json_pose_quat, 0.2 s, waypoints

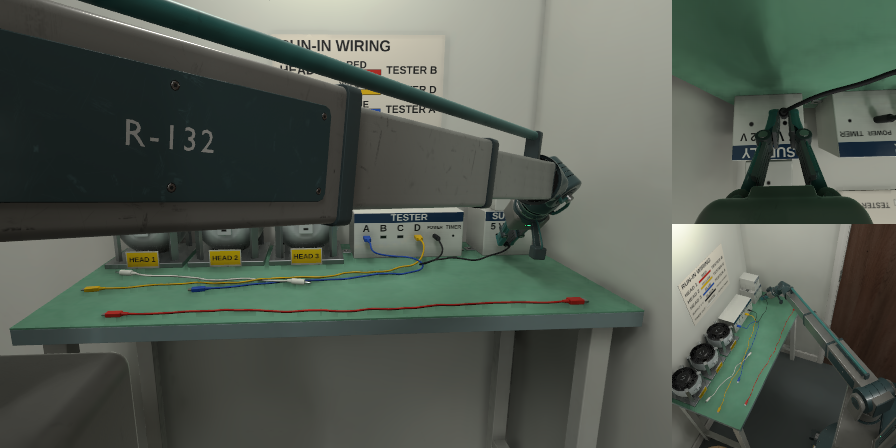R 890 -662 56, 75 0 -66, 0 100 0, 11. Base. Camera -69 -225 313, 97 -5 -22, -5 -100 -1
{"arm": {"position": [0.890, -0.662, 0.056], "rotation": [0.412, 0.002, 0.911, 0.001], "gripper": 0.011}, "base": [0.000, 0.000, 0.000]}

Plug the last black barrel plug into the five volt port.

{"arm": {"position": [0.893, -0.661, 0.061], "rotation": [0.412, -0.002, 0.911, 0.002], "gripper": 0.000}}
